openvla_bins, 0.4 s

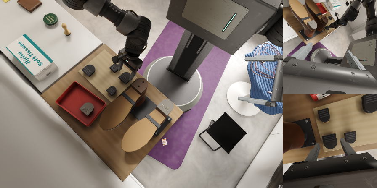R -77 -105 896, -26 52 81, -74 -65 18, 67. L 318 -45 551, -69 -14 71, 14 -99 -6, 110. Camera 1686, 6 -33 -94

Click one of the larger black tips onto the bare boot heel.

125 137 148 129 130 127 178 128 128 128 128 128 128 255
